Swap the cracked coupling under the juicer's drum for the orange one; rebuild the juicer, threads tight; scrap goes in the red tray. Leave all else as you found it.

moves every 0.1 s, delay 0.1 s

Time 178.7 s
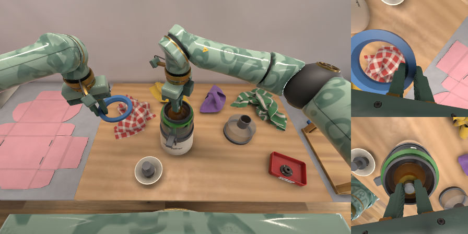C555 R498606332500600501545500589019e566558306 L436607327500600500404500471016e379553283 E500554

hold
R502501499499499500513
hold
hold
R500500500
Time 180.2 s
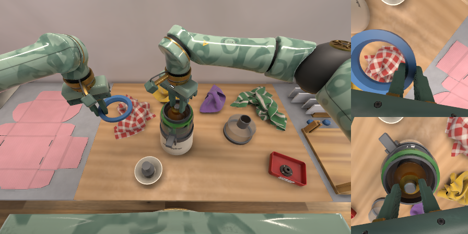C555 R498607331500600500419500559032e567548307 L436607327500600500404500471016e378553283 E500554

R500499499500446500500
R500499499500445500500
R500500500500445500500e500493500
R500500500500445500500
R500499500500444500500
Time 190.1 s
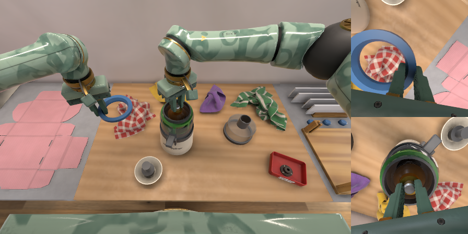C555 R498607331500600500415500447019e566540308 L436607327500600500404500471016e379552283 E500554

R501500499500551500500
R501500499500551500500
R501500499500550500500
R501500499500550500500
R501500499499551500500
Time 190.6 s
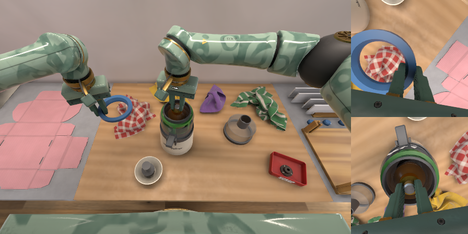C555 R498607331500600500407500536019e567545308 L436607327500600500404500471016e379552283 E500554

R501500499499551500500
R501500499500550500500e500515498
R501500499500550500500
R501500499500550500500
R501500499500550500500
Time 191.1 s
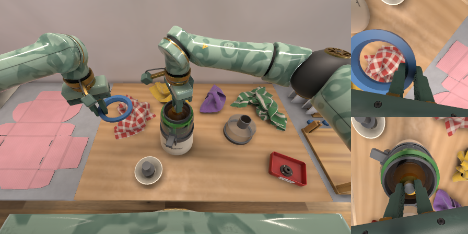C555 R498607331500600500472500596019e567551307 L436607327500600500404500471016e379552283 E500554

R501501499500550501500
R501501499500547501500
R501501499499531500500
R500500500500513500500
R500500500
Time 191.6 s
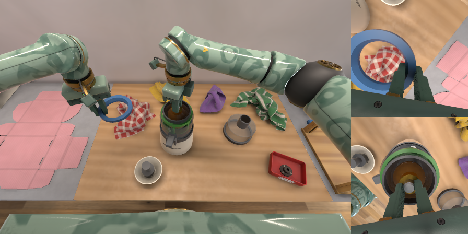C555 R498607332500600500540500591019e566557306 L436607327500600500404500471016e378553283 E500554

R500500500500501500500
R500500500500501500513
hold
hold
hold
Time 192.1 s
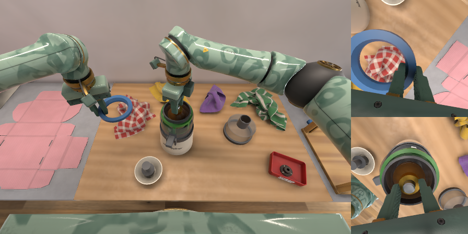C555 R498607332500600500542500591032e567557306 L436607327500600500404500471016e379552283 E500554

R500498499500499500500 L502499499
R500488499500496500500 L512496500
R503478500500492500503 L524493500
R517477502500487500500 L539489501
R533485505500483500506 L550486501
R546497506500481500500 L557487502
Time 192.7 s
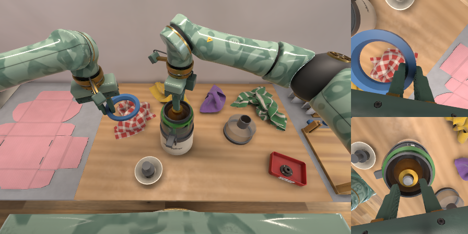C555 R501601332500600500532500595035e569552306 L445605327500600500404500471016e384551289 E500554

R551508507500481500505 L558490502
R553516507500481500500 L558494501
R552520507500481500506 L555497501
R551524507500481499500 L544499501
R550526507500480499505 L532499500
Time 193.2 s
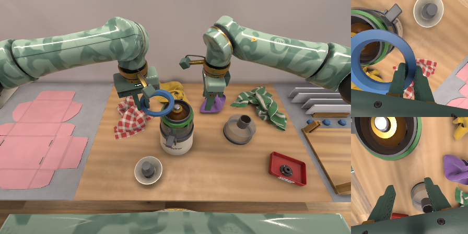C555 R526605335499600500498500600052e590551300 L474601327499600499404499471016e407548304 E500554

R548528506500481499500 L516499500
R548530506500481500505
R547531506500481500500
R547532507500481500505
R546532506500481499500
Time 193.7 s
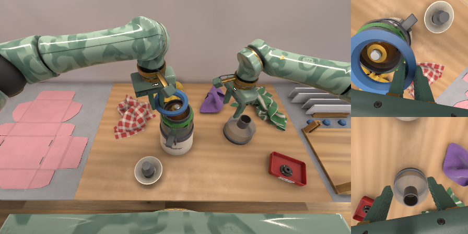C555 R551620339499600500464500593062e605555290 L483601328500600500404500471016e414548306 E500554

R544530506501482499503
R535523504501485500500
R525516503500490500500
R513508501500495499500
hold
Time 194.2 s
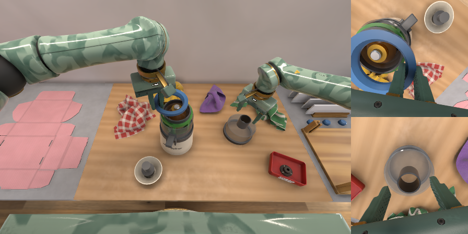C555 R571634342500600499439500579070e610558284 L483601328500600500404500471016e414548306 E500554

R500499500
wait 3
L500500499
hold
hold
L500499499
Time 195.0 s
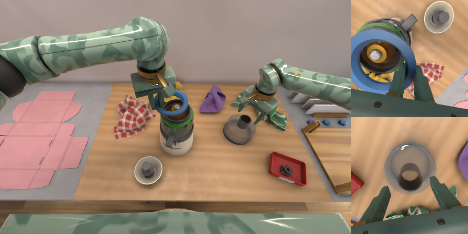C555 R572635342500600500438500578070e610558284 L483601327500600500404500471016e414548306 E500554

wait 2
R499509500 L509503501
R498518500 L516509502
R499525499 L514518502
R500526499 L506523501
R499524499 L500520500
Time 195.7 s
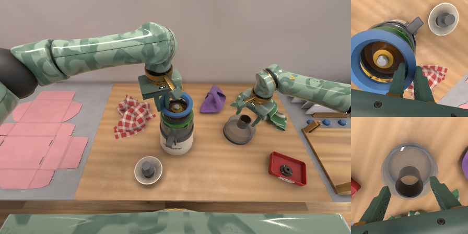C555 R572641342500600500438501579070e608561284 L487605328499600499404499471016e418550307 E500554

R499519499 L499513499
R500512499 L500506499
hold
hold
hold
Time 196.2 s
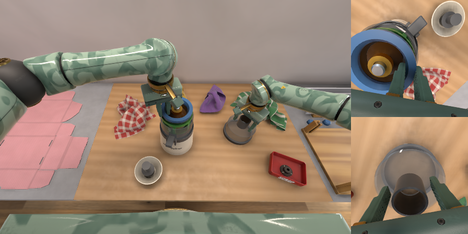C555 R572650342500600500438500579070e606566285 L488611328500600500404500471016e419555306 E500554

R500499500500500500460 L499500500500500500510
R500499500500500500460
R500499500500500500460 L500499499
R500499500500500500490 L500499499
R500497500500499500490 L500498499500499500500
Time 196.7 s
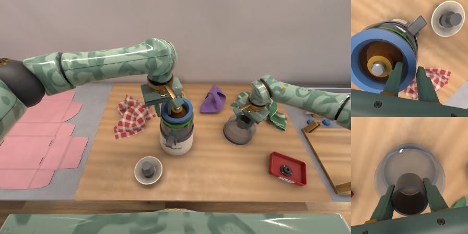C555 R572650342500600500438500578047e606566285 L488611328500600500404500471026e419555306 E500554

R499489499500496500490 L500490500500497500500
R498477499500493500500 L499480500500493500500
R493464499500489500500 L496471499500489500500
R485455498500486501500 L490470498500487500500
R478452496500484501500 L475480498500485500500
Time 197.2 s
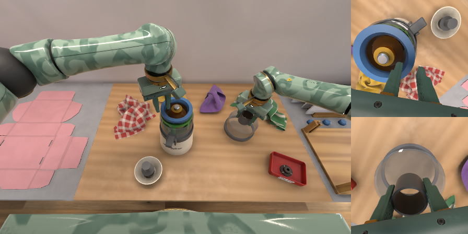C555 R570639342500600500429500570047e608561285 L486602328500600500409500460026e418549307 E500554

R473452495500484500500 L459492497500483500497
R471453495500484500500 L450499496500483500500
R470452496500483500500 L448500496500483500500
R472453495500483500500 L449501496500483500500
R473452495500483500500 L449501497500483500497
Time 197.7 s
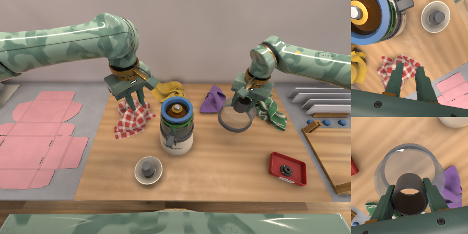C555 R556614340500600500411500546047e608549288 L464599327500600500425500434023e400543301 E500554

R472453495499484500500 L451501497499484500500
R471453496499484501500 L455501497499485500500
R470454496500483501500 L464501497500487501500
R469456495500483500500 L475500498500488501500
R463465493500483500500 L488499499500476500500
